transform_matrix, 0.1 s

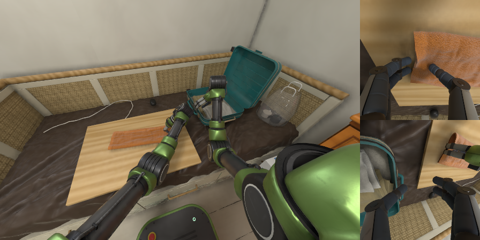R 668 -350 194, 29 42 -86, -27 90 35, 52, tips 0 -35 145, 12 34 147, -12 34 147. L 633 -139 48, 18 1 -98, 13 99 3, 35, tips 0 27 146, 12 -25 147, -12 -26 147. Base. Head -18 46. Camera 111 -27 722, 66 -21 -72, -31 -95 0
right matrix: -0.920 -0.267 0.288 0.668 -0.129 0.899 0.419 -0.350 -0.370 0.348 -0.861 0.194; gripper: 0.052; thumb: 0.000 -0.035 0.145; index: 0.012 0.034 0.147; middle: -0.012 0.034 0.147
left matrix: -0.976 0.127 0.179 0.633 0.131 0.991 0.008 -0.139 -0.177 0.031 -0.984 0.048; gripper: 0.035; thumb: 0.000 0.027 0.146; index: 0.012 -0.025 0.147; middle: -0.012 -0.026 0.147
base: 0.000 0.000 0.000
head: -0.313 0.803

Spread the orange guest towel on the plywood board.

left matrix: -0.976 0.127 0.179 0.633 0.131 0.991 0.008 -0.140 -0.177 0.031 -0.984 0.049; gripper: 0.034; thumb: 0.000 0.026 0.146; index: 0.012 -0.026 0.146; middle: -0.012 -0.025 0.147
